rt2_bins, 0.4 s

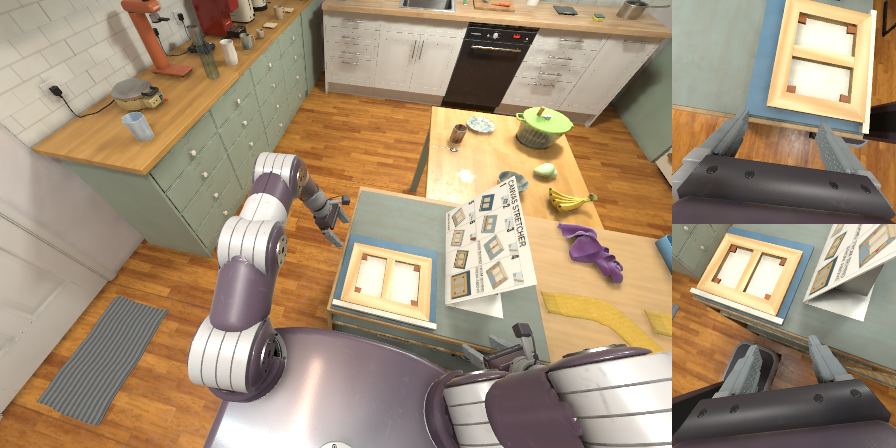R 237 -302 214, 50 27 -82, 49 -87 1, 66. L 539 120 153, 1 -51 -86, -100 1 -2, 94. Base. Camera 14 17 934, 57 14 -81, 23 -97 0

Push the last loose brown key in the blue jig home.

0 128 128 128 128 128 128 76 129 130 136 121 128 126 0 128 128 128
